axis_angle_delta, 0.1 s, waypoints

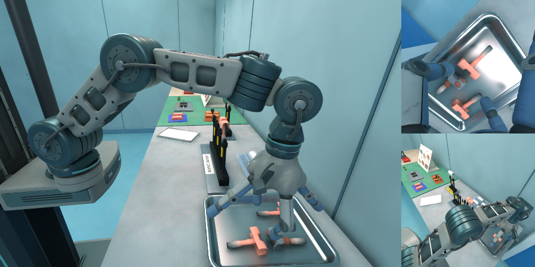R 600 -296 101, -5 0 -100, 0 100 0, 70, tips 0 -45 157, 124 0 138, 0 45 157, -124 0 138. Base. Camera 418 -592 435, 11 91 -40, 99 -12 0

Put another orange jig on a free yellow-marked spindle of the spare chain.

position: -0.2 0.0 -3.7; gripper: 7.0; index: -0.1 0.0 0.0; middle: 0.0 0.0 0.0; ring: 0.0 0.0 0.0
base: 0.1 0.0 0.0
